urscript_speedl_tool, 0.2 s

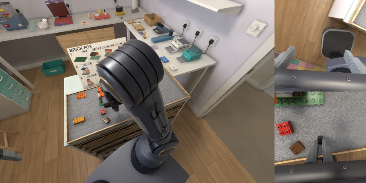R -127 589 322, 0 100 0, 96 0 28, 8. L -452 427 8, 0 100 0, 76 0 65, 110. Base. Head -40 52. Camera 660, 0 79 61, 100 0 0

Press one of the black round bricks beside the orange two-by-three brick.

speedl(in_tool([0.136, -0.038, -0.165, 0.01, -0.01, -0.83]), a=5) # right
rq_move(242) # right
speedl(in_tool([-0.002, 0.000, 0.000, 0.00, 0.00, 0.00]), a=5) # left
rq_move(0) # left
set_base([0.000, 0.000, 0.00])
set_head([0.00, 0.00])
